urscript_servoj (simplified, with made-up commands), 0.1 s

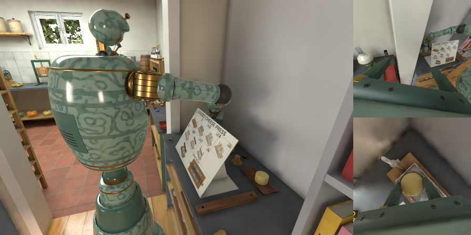R joints 82 43 -104 72 94 -51 -150, 607 -297 108, 37 12 -92, 32 -95 0, 54. L joints 55 70 -18 103 -84 87 -65, 464 301 501, 40 -80 -45, -91 -40 -10, 110. Torso joints 397. Base. Camera -392 -657 593, 77 51 -38, 55 -83 -1
right: servoj([1.4319, 0.7467, -1.8125, 1.2594, 1.6421, -0.8863, -2.6191])
right: rq_move(129)
left: servoj([0.9684, 1.2300, -0.3188, 1.8019, -1.4606, 1.5179, -1.1381])
left: rq_move(0)
set_torso([0.397])
set_base([0.000, 0.000, 0.0000])

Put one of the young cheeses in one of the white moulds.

right: servoj([1.4328, 0.7469, -1.8122, 1.2602, 1.6430, -0.8879, -2.6189])
right: rq_move(101)
